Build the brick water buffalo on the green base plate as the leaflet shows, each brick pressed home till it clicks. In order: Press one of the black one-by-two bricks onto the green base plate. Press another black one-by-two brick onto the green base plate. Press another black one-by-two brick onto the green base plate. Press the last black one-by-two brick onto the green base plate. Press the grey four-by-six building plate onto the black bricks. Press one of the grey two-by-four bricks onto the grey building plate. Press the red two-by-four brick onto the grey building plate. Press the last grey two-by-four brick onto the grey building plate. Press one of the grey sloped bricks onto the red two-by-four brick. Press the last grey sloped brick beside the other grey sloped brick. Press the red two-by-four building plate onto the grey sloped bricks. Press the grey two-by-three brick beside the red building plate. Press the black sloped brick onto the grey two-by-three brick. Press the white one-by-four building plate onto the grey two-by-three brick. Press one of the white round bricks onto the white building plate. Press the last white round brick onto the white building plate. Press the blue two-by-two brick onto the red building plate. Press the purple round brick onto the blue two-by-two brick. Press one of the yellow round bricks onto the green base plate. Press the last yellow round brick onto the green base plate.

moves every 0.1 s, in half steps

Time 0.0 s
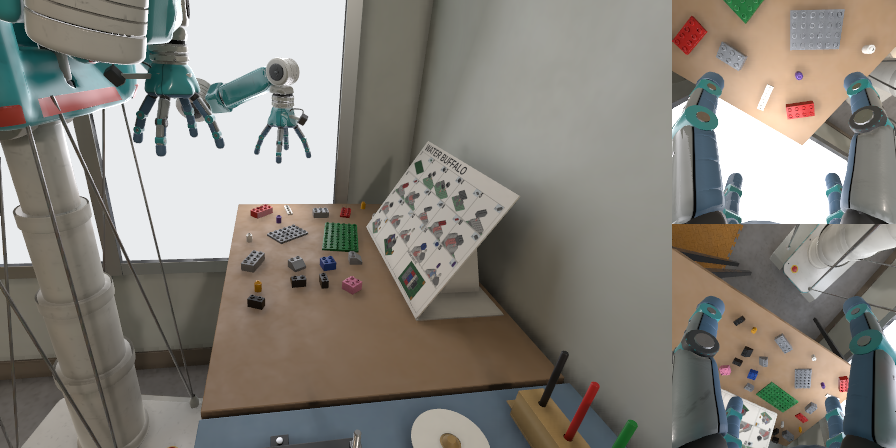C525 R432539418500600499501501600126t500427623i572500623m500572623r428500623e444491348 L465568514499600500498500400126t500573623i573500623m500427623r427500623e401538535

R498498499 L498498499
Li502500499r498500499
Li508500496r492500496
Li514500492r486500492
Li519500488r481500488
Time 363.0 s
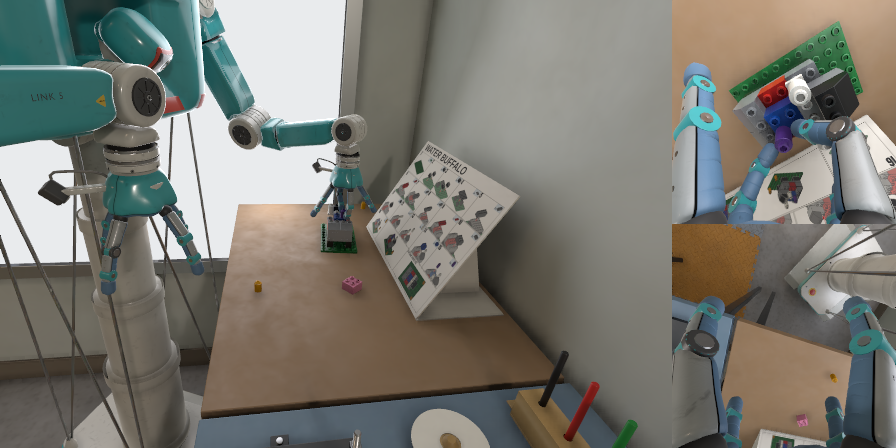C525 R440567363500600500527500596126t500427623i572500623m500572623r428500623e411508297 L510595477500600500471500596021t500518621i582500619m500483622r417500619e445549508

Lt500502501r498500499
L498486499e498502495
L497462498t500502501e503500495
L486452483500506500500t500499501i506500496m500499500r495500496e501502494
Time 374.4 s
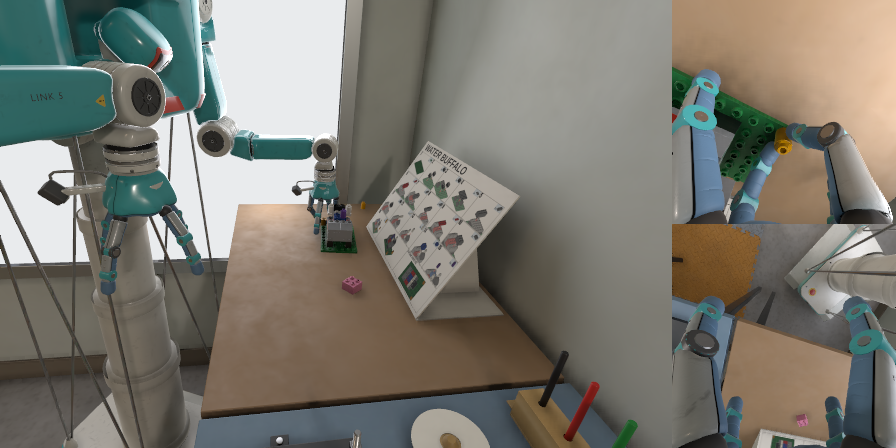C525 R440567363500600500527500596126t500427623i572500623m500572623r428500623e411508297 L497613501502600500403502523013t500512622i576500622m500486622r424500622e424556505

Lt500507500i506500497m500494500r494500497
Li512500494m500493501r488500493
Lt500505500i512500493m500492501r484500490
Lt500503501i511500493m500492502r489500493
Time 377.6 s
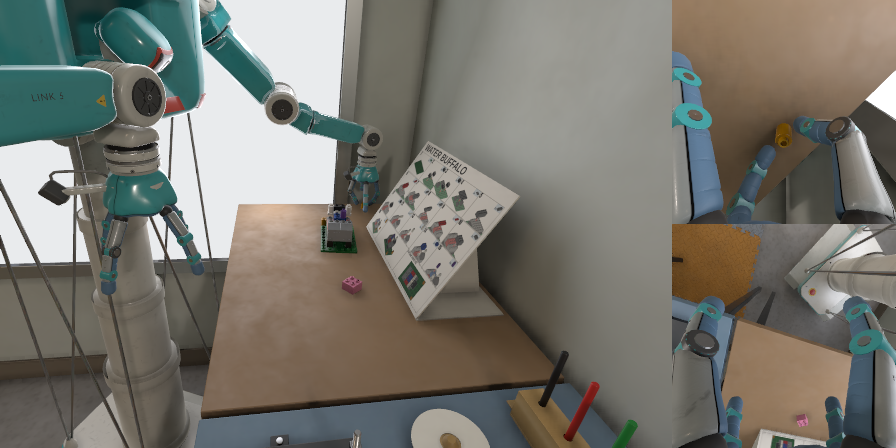C525 R440567363500600500527500596126t500427623i572500623m500572623r428500623e411508297 L528612541500600500400500501029t500521623i593500612m500479623r404500608e463534521

L500508500
hold
hold
hold
Lt500494500m500505500
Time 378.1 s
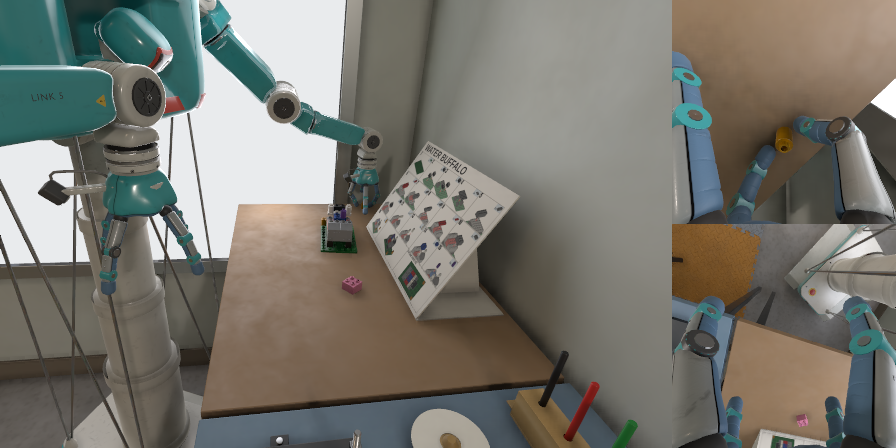C525 R440567363500600500527500596126t500427623i572500623m500572623r428500623e411508297 L529614541500600500400500501029t500521623i593500612m500479623r404500608e465533520

hold
Lt500494500m500505500
Lt500494500m500505500
Lt500494500m500505500
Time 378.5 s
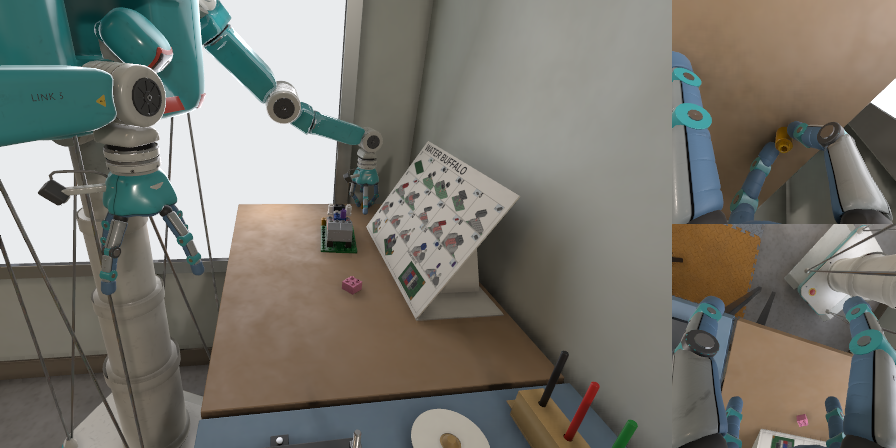C525 R440567363500600500527500596126t500427623i572500623m500572623r428500623e411508297 L529614541500600500400500501016t500514624i593500611m500484623r404500608e465533520

Lt500494500m500505500
Lt500494497i503500497m500509496
Lt500483488i501500499m500526483r503500503
Lt500473477i498500501m500537466r505500504
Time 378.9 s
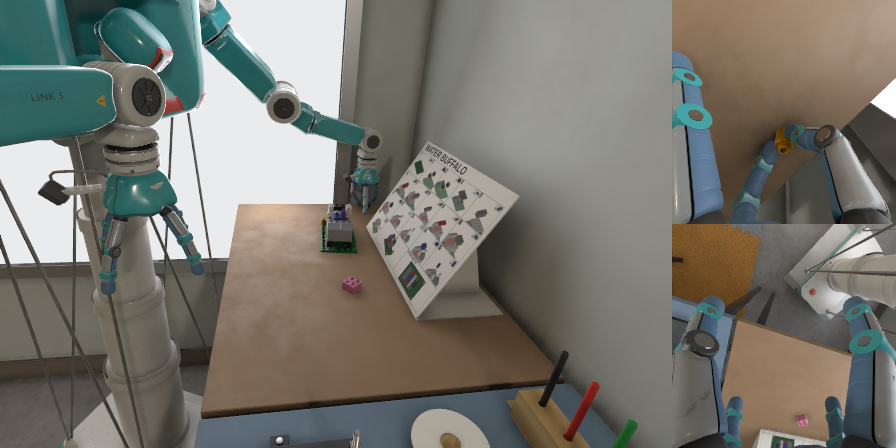C525 R440567363500600500527500596126t500427623i572500623m500572623r428500623e411508297 L528614541500600500400500501010t500510623i592500612m500487623r405500609e464533520

Lt500471475i496500503m500539461r505500504
L498484499500504500500t500472477i496500503m500540462r505500504
L497460501500508500500i497500502r505500504
L496442500500522500500r505500504
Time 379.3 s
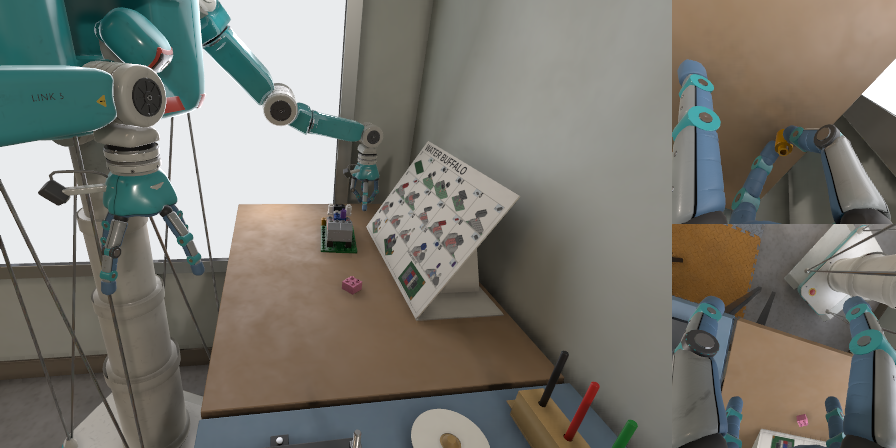C525 R440567363500600500527500596126t500427623i572500623m500572623r428500623e411508297 L528608541500600500400500506008t500509622i584500618m500487623r411500614e462535521

L497432496500542500500t500475480m500538466r506500504
L498432492500556500500t500480486i499500500m500532475r506500504
L495438488500560500500t500486491m500525483r506500504e483508511
L492446482500560500500t500488493i501500499m500522486r506500503
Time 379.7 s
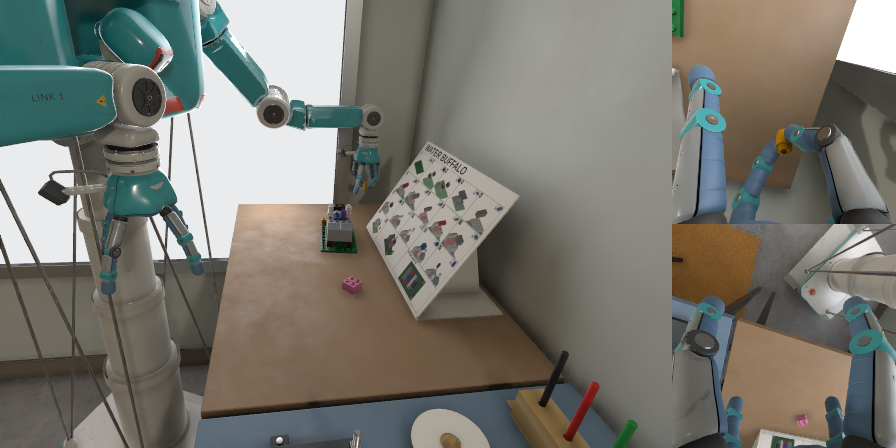C525 R440567363500600500527500596126t500427623i572500623m500572623r428500623e411509297 L528595539500600500411500545009t500510622i580500621m500487623r417500619e457537524

L491456475500560500500i504500498r504500502
L490464469500560500500t500486492
L487472465500560500500r503500501
L488478464500560500500
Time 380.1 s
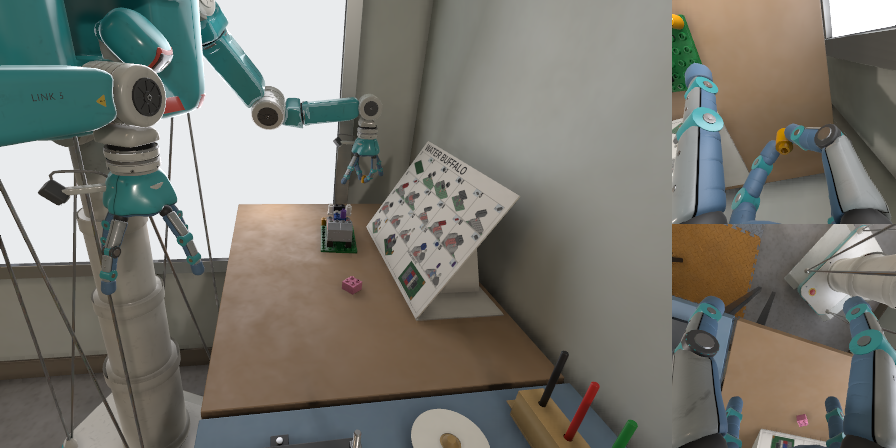C525 R440567363500600500527500596126t500427623i572500623m500572623r428500623e411509297 L526589533500600500436500577010t500510623i582500620m500487623r421500621e454539527

L487480461500558500500
L487482461500558500500r502500501
L488484464500560500500
L488486464500560500500
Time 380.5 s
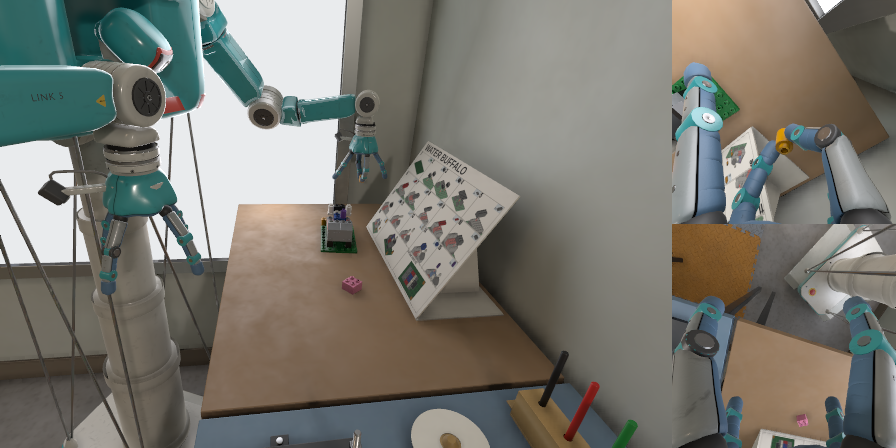C525 R440567363500600500527500596126t500427623i572500623m500572623r428500623e411509297 L523585524500600500482500598010t500510623i582500619m500487623r424500622e452539529

L487488461500560500500
L487490458500560500500
L487490458500558500500
L486492460500558500500e499500502
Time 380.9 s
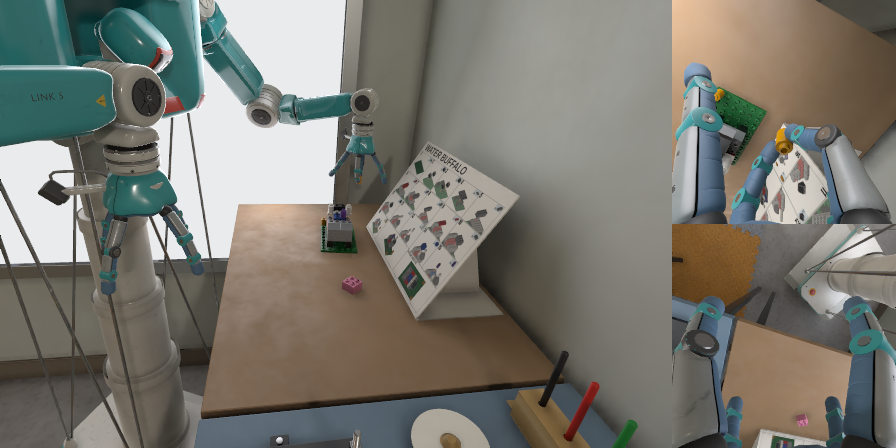C525 R440567363500600500527500596126t500427623i572500623m500572623r428500623e411509297 L521583515500600501521499598010t500510623i582500619m500487623r425500622e451538531

L486494460500560500500e499500502
L487502458497560501500e501498503
L488510459500560500500e501498503
L488522464500560500500
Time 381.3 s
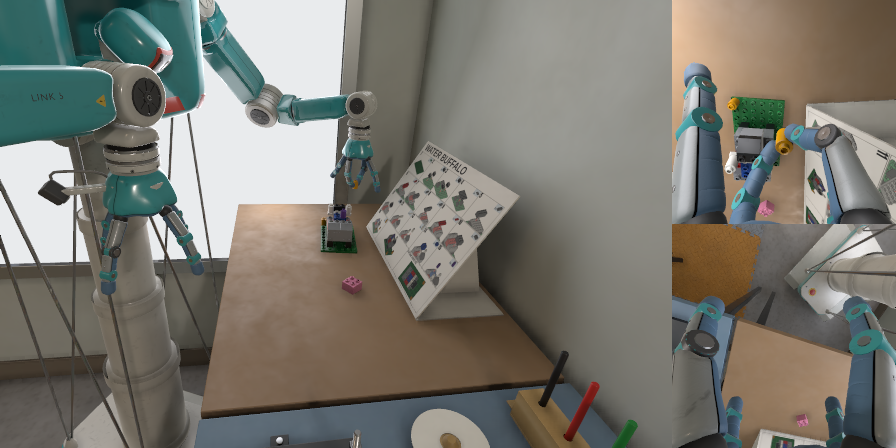C525 R440567363500600500527500596126t500427623i572500623m500572623r428500623e411509297 L518585505500600500567500574010t500510623i582500619m500487623r425500622e451538532

L491536472500560500500
L494548483500558500500
L497556489499556497500
L498554495499546497500
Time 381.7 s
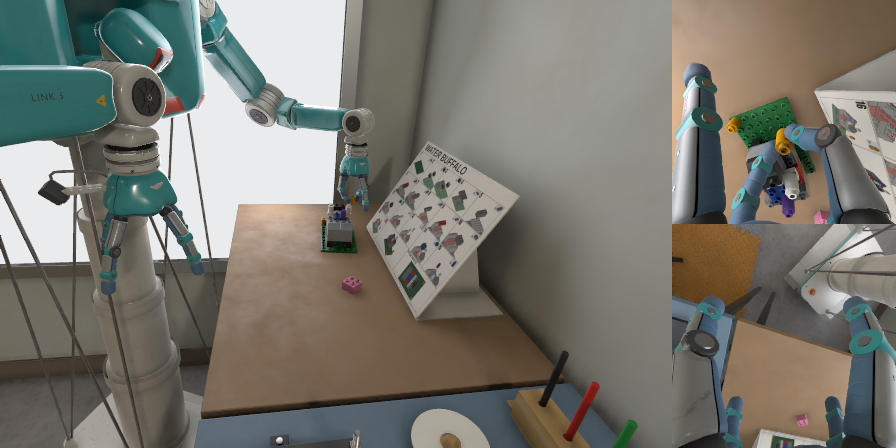C525 R440567363500600500527500596126t500427623i572500623m500572623r428500623e411509297 L517596502500600500592500540010t500510623i582500619m500487623r425500622e451538532

L498546499500532500500
L500530500500518500500
hold
hold
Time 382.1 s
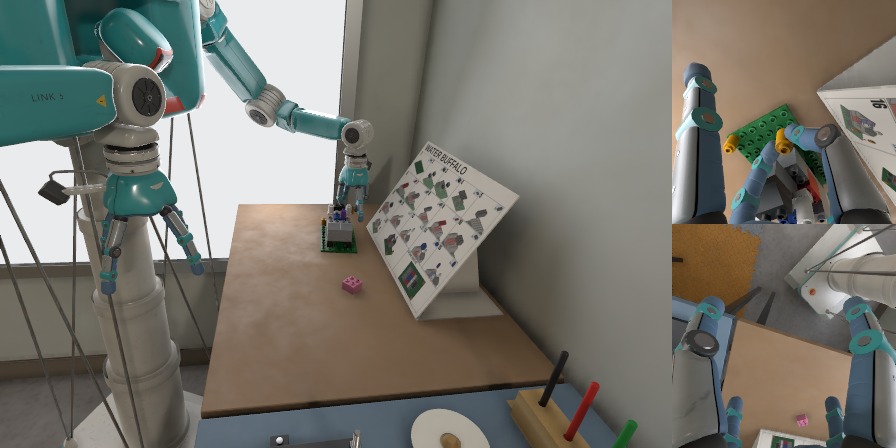C525 R440567363500600500527500596126t500427623i572500623m500572623r428500623e411509297 L517602502500600500596500529010t500510623i582500619m500487623r425500622e451538531

hold
L497498501500500500500
L499500502
L501512503
L501524503501500503500
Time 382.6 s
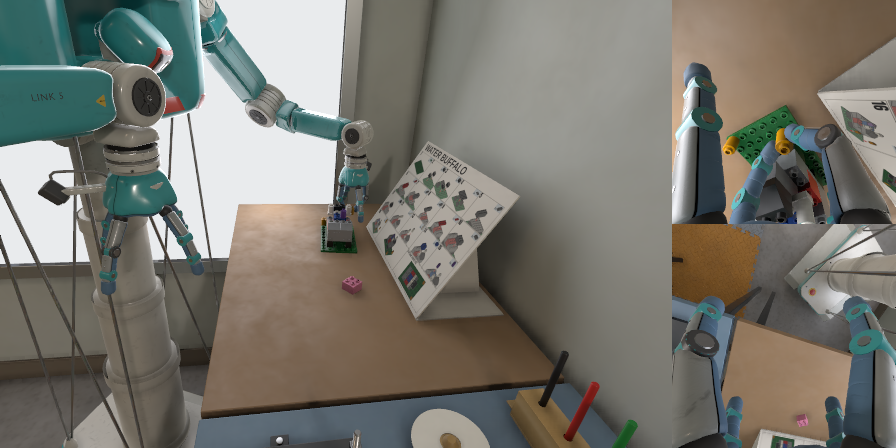C525 R440567363500600500527500596126t500427623i572500623m500572623r428500623e411509297 L517603502500600500596500529010t500510623i582500619m500487623r425500622e451538531

L501532503
L501530503502500501500
L499518502
hold
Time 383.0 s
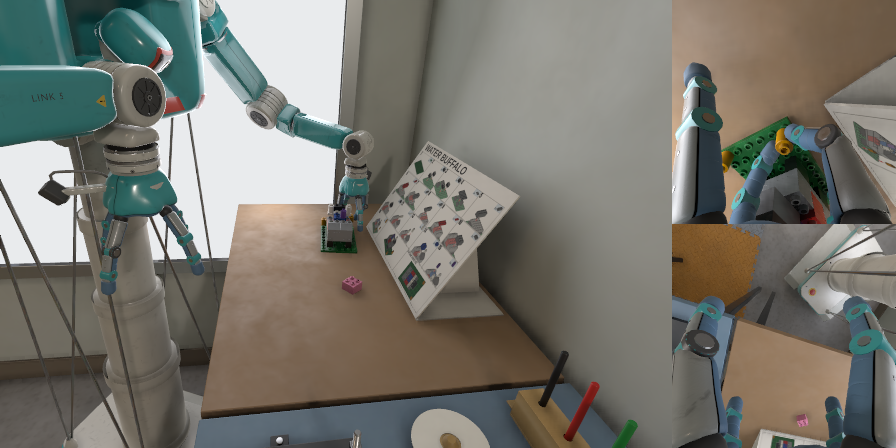C525 R440567363500600500527500596126t500427623i572500623m500572623r428500623e411509297 L517610503498600501596501529010t500510623i582500619m500487623r425500622e453539528

hold
L499496502
hold
hold
L502502505493500505500
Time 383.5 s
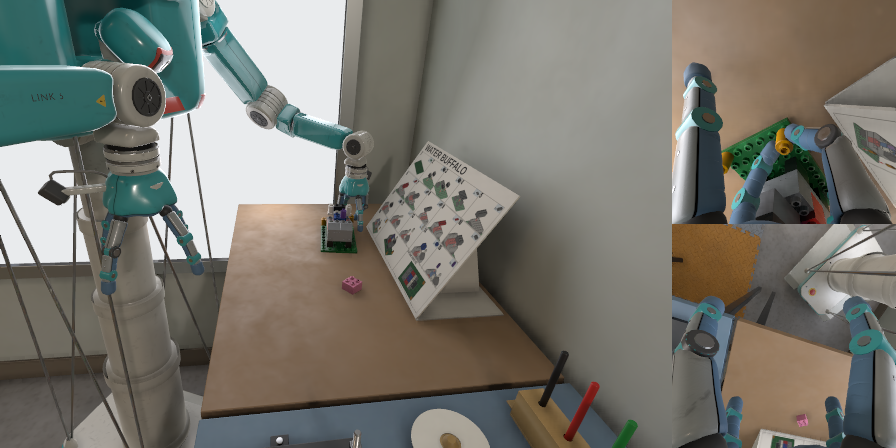C525 R440567363500600500527500596126t500427623i572500623m500572623r428500623e411509297 L517610503498600500596502529010t500510623i582500619m500487623r425500622e453539528

L502506508485500510500
L502506505487500507500
L499506502
L498502499
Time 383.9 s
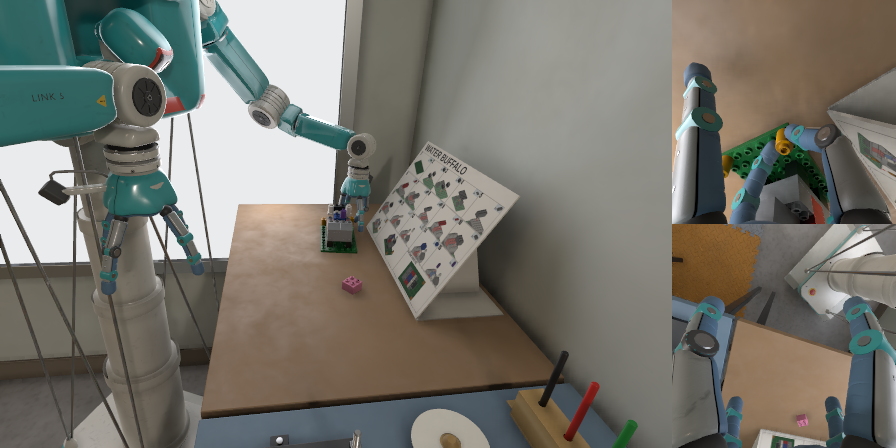C525 R440567363500600500527500596126t500427623i572500623m500572623r428500623e411509297 L517612504494600493596508528010t500510623i582500619m500487623r425500622e454538528

L497500496
L497500496
L497500496
L497500498505500498500
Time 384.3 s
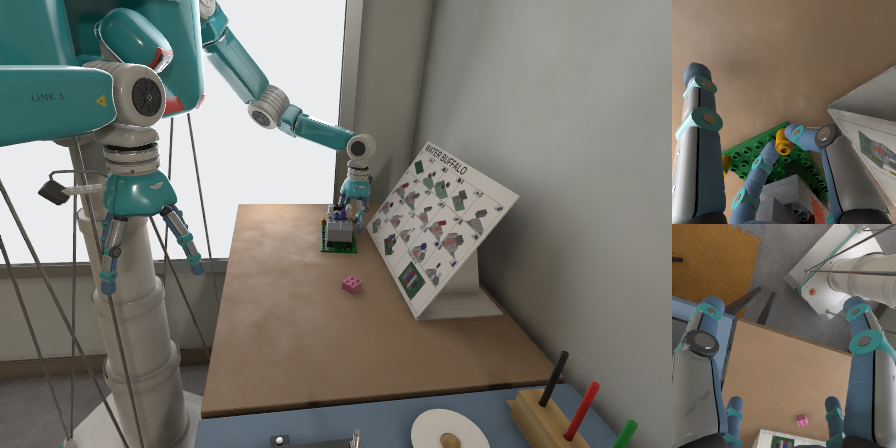C525 R440567363500600500527500596126t500427623i572500623m500572623r428500623e411509297 L517612503494600493596508528010t500510623i582500619m500487623r425500622e454538527

L497500498509500496500m500523485
L497500498510500494500
L497500498510500494500t500481489m500527481
Lt500478486m500530477
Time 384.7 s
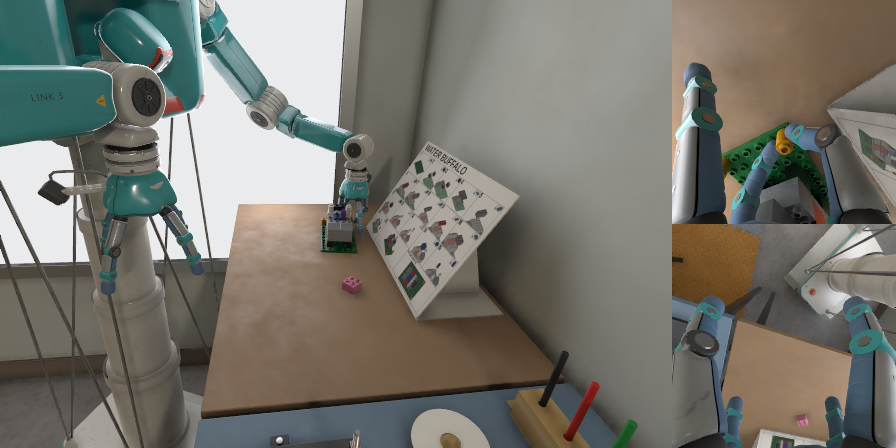C525 R440567363500600500527500596126t500427623i572500623m500572623r428500623e411509297 L517612503498600501596501529009t500510623i582500619m500488622r425500622e453539527

Lt500476482m500533472
Lt500475481m500535470
Lt500473478m500537466
Lt500477484i501500499m500532474r503500501
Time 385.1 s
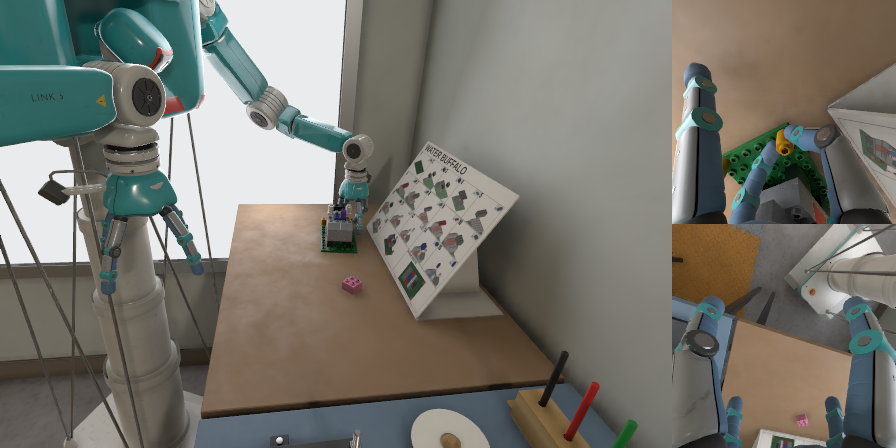C525 R440567363500600500527500596126t500427623i572500623m500572623r428500623e411509297 L517612503498600501596501529008t500510622i582500619m500488622r425500622e453539527

L498502499502500497500t500483490i499500500m500525483r504500502e492508493
L498504499504500493500t500487492i501500499m500521487r503500501
L498506499504500493500t500485491m500523485r500500499
L497508501t500481488i505500497m500527481r498500499
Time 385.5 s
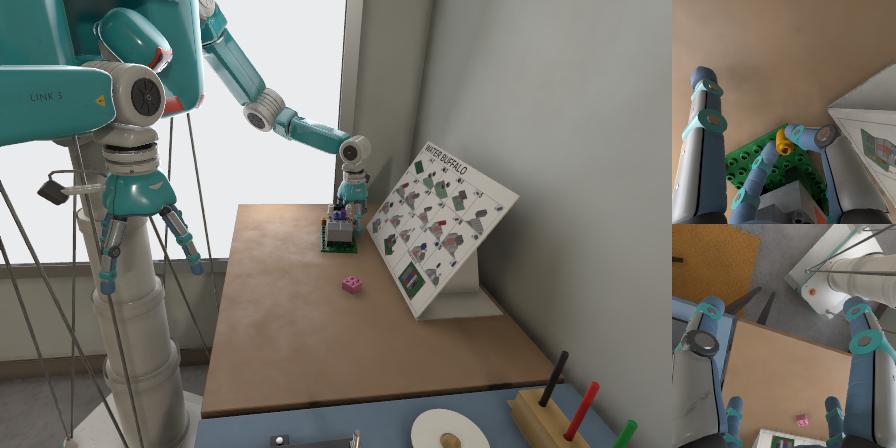C525 R440567363500600500527500596126t500427623i572500623m500572623r428500623e411509297 L517613503502600504596497528009t500511623i579500621m500488622r428500623e451540527

L497506501502500497500t500478485m500530477
L498504499504500497500t500476482i505500497m500533473
L498502499500500500500t500473479m500536469r499500500
L500500500498500503500t500471476m500538464
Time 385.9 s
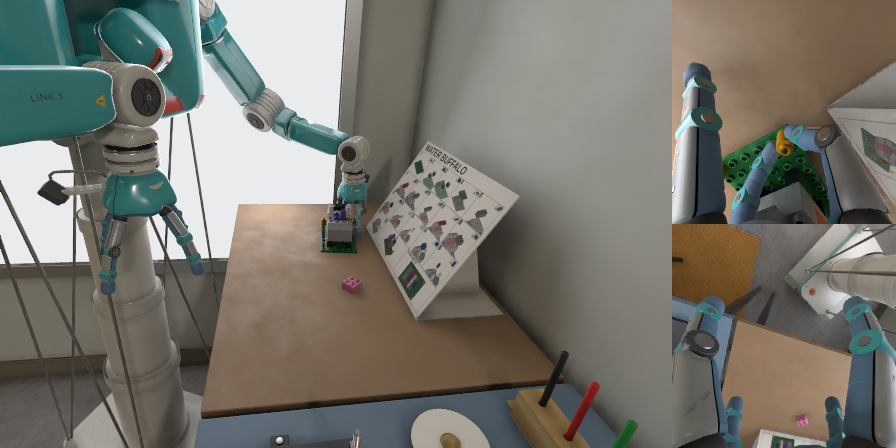C525 R440567363500600500527500596126t500427623i572500623m500572623r428500623e411509297 L517613503503600504596496528008t500510623i583500619m500488622r425500622e451541527

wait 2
Lt500478484m500532475
Lt500492496m500512494
L499498502t500501500i499500500m500499500
Lt500502500i499500500m500498500
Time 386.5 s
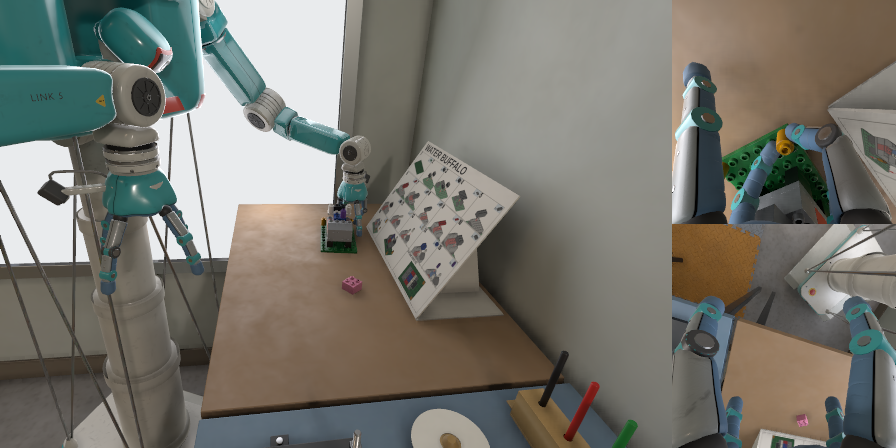C525 R440567363500600500527500596126t500427623i572500623m500572623r428500623e411509297 L517613503502600504596497528012t500512623i582500620m500486622r425500622e451540527

L499500502t500503500i501500500m500497500
Lt500503500m500497500
Lt500503499i503500498m500496500
hold
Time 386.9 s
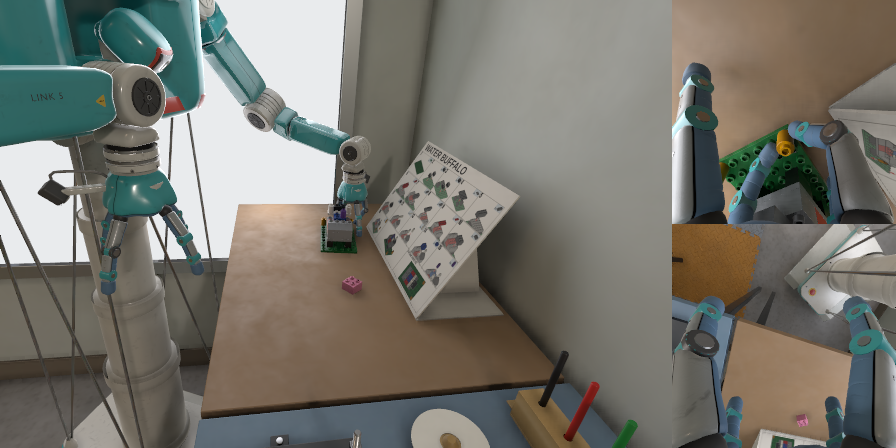C525 R440567363500600500527500596126t500427623i572500623m500572623r428500623e411509297 L517613503502600504596497528016t500515623i582500619m500485621r425500622e451540527

Lt500501500m500496501
Lm500496501
L498494499i499500501
L498478499
L500458500t500502500i504500497m500500501r494500497
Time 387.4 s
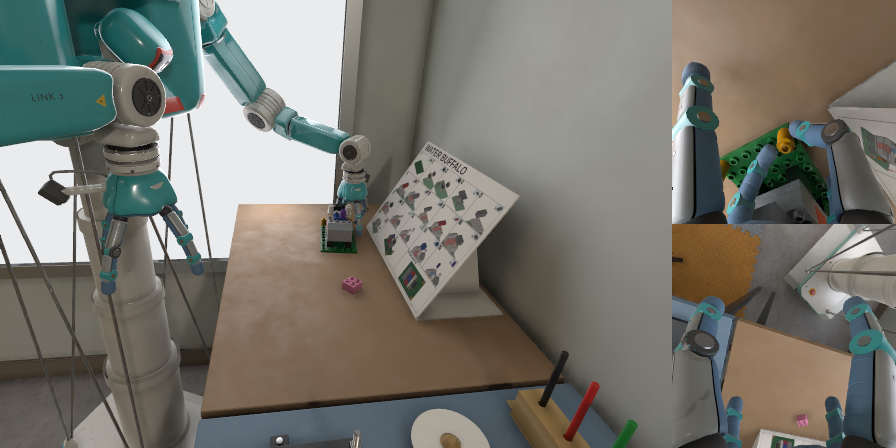C525 R440567363500600500527500596126t500427623i572500623m500572623r428500623e411509297 L517611502502600504596497528021t500516623i583500619m500481622r425500622e451540528

L503438502i507500495r488500494
L508424507t500502500i511500492m500501501r488500493
L518414512497500501500r489500493
L525410516496500503500i506500495
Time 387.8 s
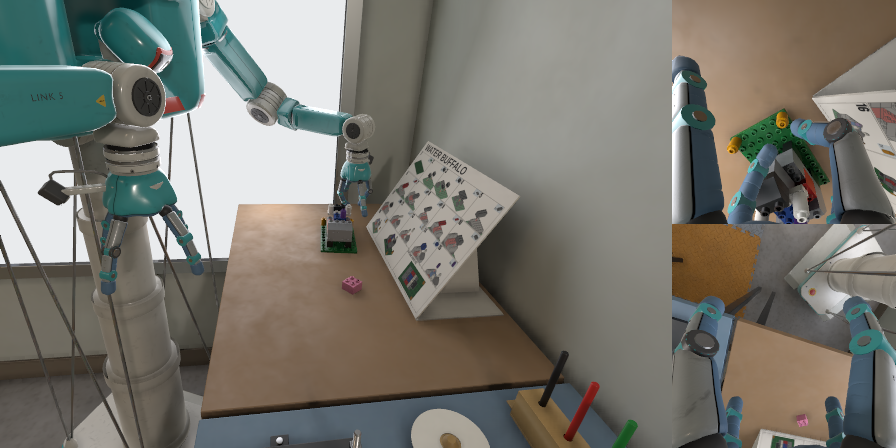C525 R440567363500600500527500596126t500427623i572500623m500572623r428500623e411509297 L519596504502600504596497529023t500518623i591500614m500482623r413500616e453536533

L526408519496500503500t500501500i504500497r494500495
L524408518i504500496m500499500r497500497e524472514
L523414517497500501500r497500497e523474508
L521422516
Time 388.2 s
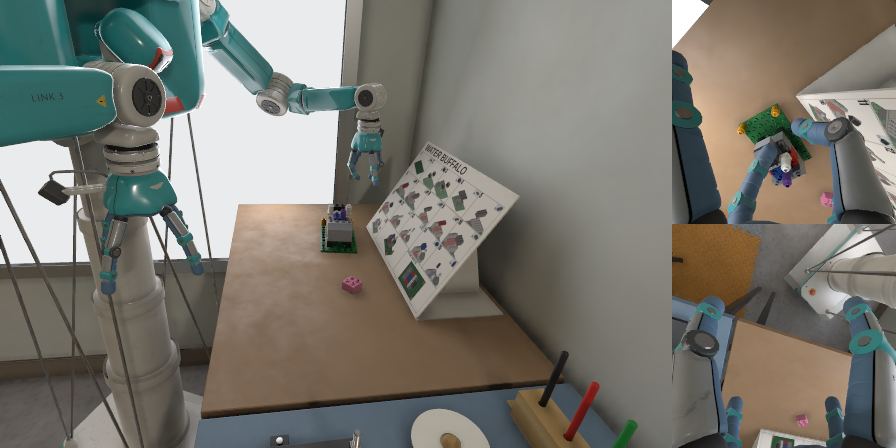C525 R440567363500600500527500596126t500427623i572500623m500572623r428500623e411508297 L525577508501600501596499529024t500519623i595500610m500481623r411500614e458530536

L518434512497500501500
L516446511e523470513
L513464510499500502500e518472512
L510484508e511480509
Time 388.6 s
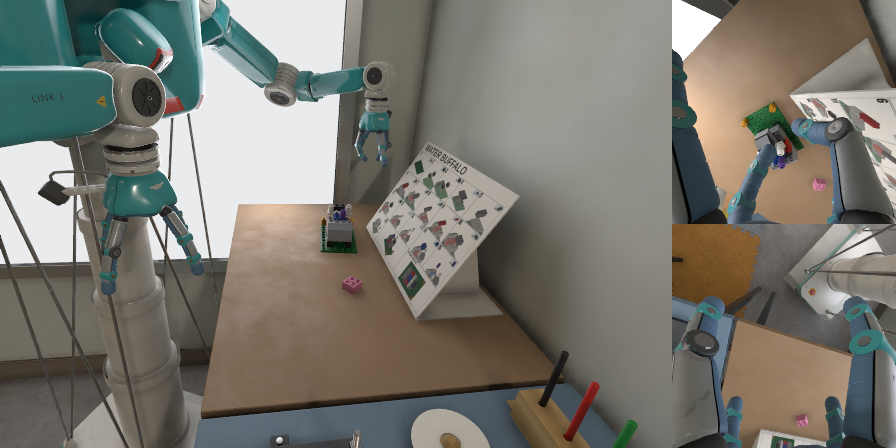C525 R440567363500600500527500596126t500427623i572500623m500572623r428500623e411509297 L529566510500600500596500529025t500519623i596500608m500481623r411500614e463523538

L506494506r495500496
hold
Lr496500497
Lr497500497
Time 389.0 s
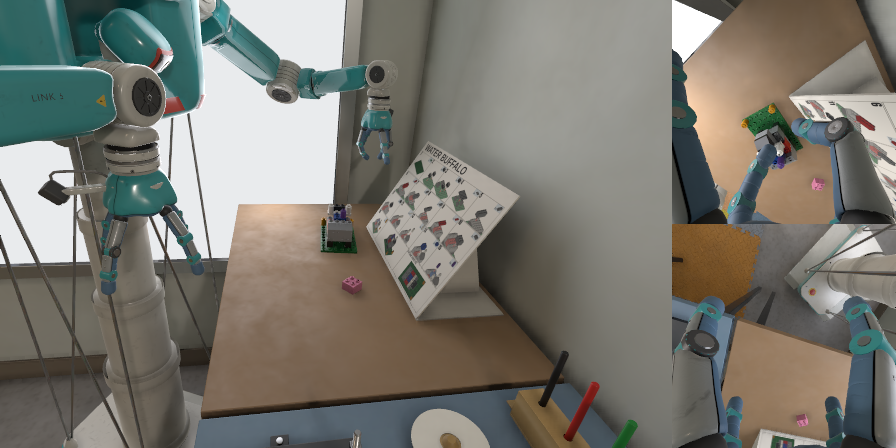C525 R440567363500600500527500596126t500427623i572500623m500572623r428500623e411509297 L530565511500600500596500529025t500519623i596500608m500481623r407500612e464522539

Lr497500497
Lr497500497
hold
Lr495500495
Lr497500497
Lr497500497
Lr497500497
Lr494500495
hold
Lr497500497
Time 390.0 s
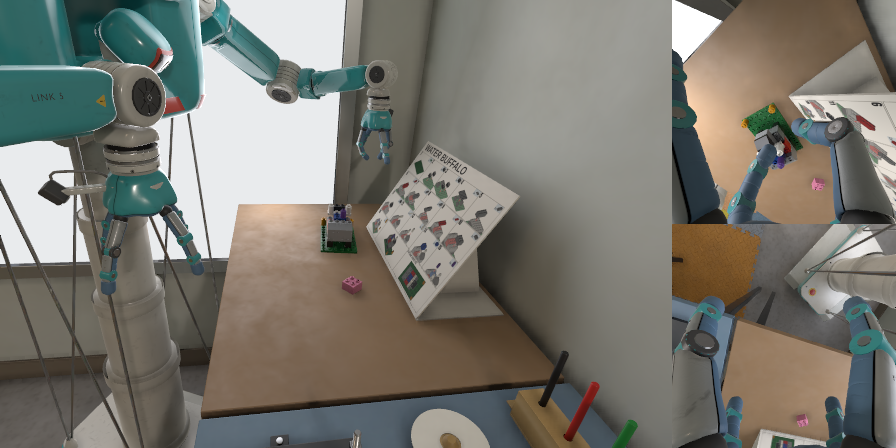C525 R440567363500600500527500596126t500427623i572500623m500572623r428500623e411509297 L529565511500600500596500529025t500519623i596500608m500481623r405500610e464522539

Lr498500498
hold
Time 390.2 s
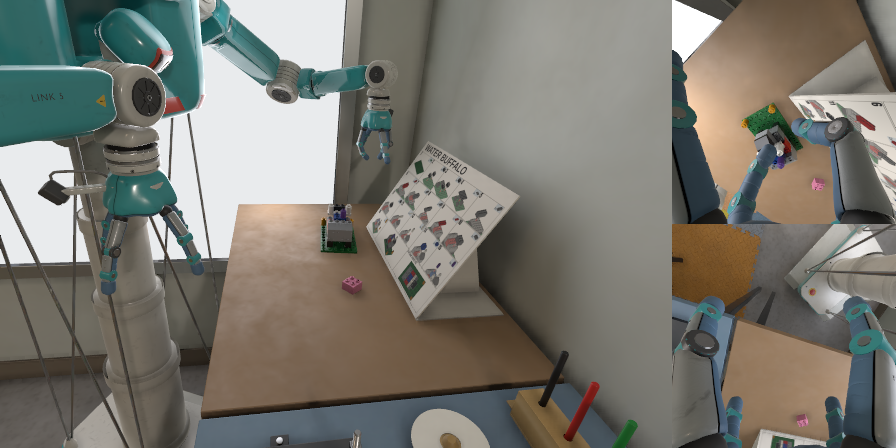C525 R440567363500600500527500596126t500427623i572500623m500572623r428500623e411509297 L529565511500600500596500529025t500519623i596500608m500481623r406500610e464522539

Lr498500498
Lr497500497
done
